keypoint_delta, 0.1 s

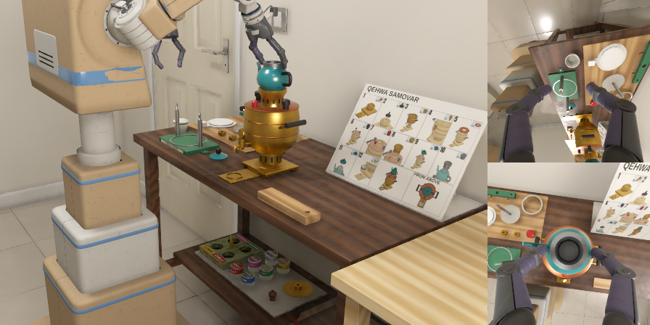R 87 275 1609, 37 87 33, 66 0 -76, 73, tips 0 -45 146, 0 44 147. L -271 362 2053, 13 97 -22, 88 -1 48, 56, tips 0 37 146, 0 -36 147. Base. Camera 1392, 0 34 94, 100 -1 0

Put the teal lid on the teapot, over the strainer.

R500498499503500497497500504t500499500i500500500 L500500500504500502496500498t500500500i500500500 B500500500
